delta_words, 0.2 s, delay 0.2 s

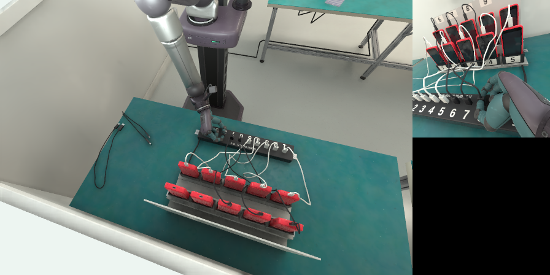R 37 712 364, 73 60 -31, -39 -1 -92, 0, tips 18 35 107, 19 54 109, 6 45 63, -10 43 56, -21 42 49. Base. Camera 754, -5 89 45, 100 6 0

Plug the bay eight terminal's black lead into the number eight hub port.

R right 2 down 10 away 2 tipaway 3 tipright 2t502520487i504483487m500500500r500500500l499500502 B500500500
